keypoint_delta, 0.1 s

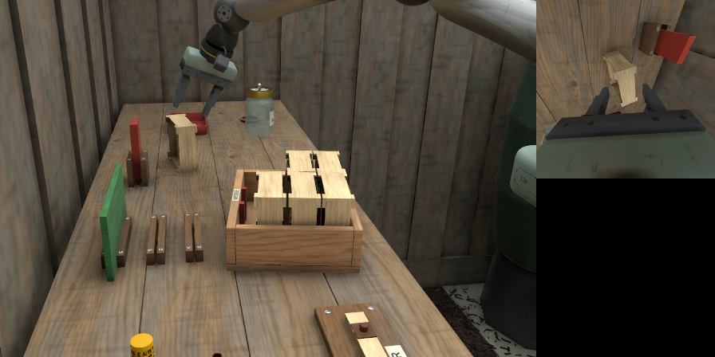R -166 289 1146, -43 90 12, -87 -37 -33, 60. Camera 437, 0 37 93, 100 -1 0

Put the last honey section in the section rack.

R491501519497499501499498499
